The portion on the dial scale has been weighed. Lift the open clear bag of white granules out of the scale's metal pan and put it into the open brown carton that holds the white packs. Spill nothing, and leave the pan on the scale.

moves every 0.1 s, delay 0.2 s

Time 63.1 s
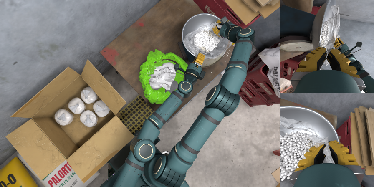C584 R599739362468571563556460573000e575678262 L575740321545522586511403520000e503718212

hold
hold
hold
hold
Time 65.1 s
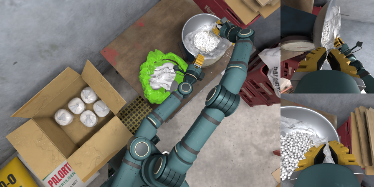C584 R599739362468571563556460573000e575677262 L574740319545522586511403520000e497718214

R497499496 L493500488
R497499496 L495501489
R498498497 L496501492
R499499498
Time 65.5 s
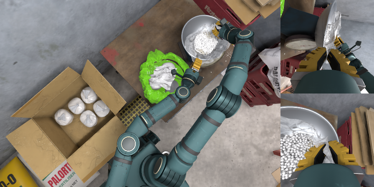C584 R598739360468571563556460573000e575674261 L571740314545522586511403520000e485720217

hold
hold
hold
hold
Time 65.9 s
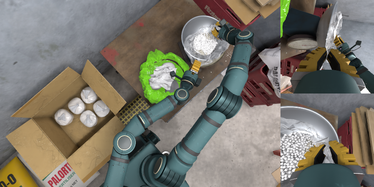C584 R597738359468571563556460573000e574673260 L570741312545522586511402519000e482720218

L502499502
L504499506
L506499508
L505499508500500500520
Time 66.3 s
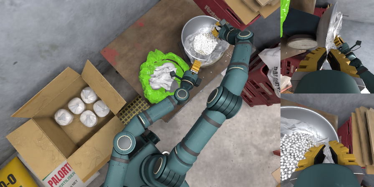C584 R597738359468571563556460573000e574673260 L570740313545522586511402519000e484720218

L503499505
hold
hold
hold
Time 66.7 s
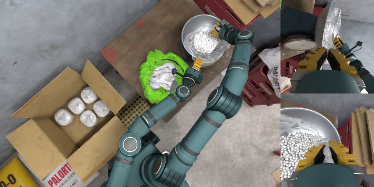C584 R597738359468571563556460573000e574673260 L572740316545522586511403520001e489719217

hold
L500500501
L502500504
L504500508
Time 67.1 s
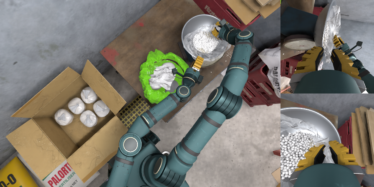C584 R597738359468571563556460573000e574673260 L572740316545522586511403520021e489719217

L506500510
L505500509
L504500506
L502499504
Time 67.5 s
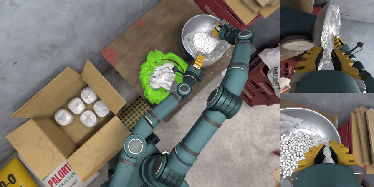C584 R597738359468571563556460573000e574673260 L573740319545522586511403520021e495719215

L501499503
hold
L500500500
L500500500500500500478
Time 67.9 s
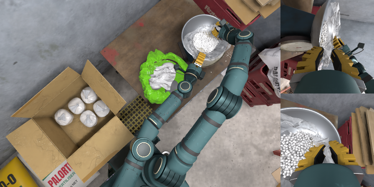C584 R597738359468571563556460573000e574673260 L575740321545522586511403520021e502719212

hold
hold
hold
hold
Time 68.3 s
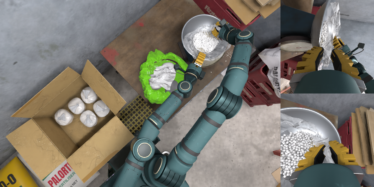C584 R597738359468571563556460573000e574673260 L575740321545522586511403520021e502719212

hold
hold
hold
hold
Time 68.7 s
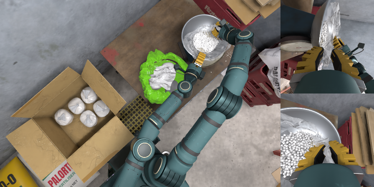C584 R597738359468571563556460573000e574673260 L575740321545522586511403520021e502719212

hold
hold
hold
hold
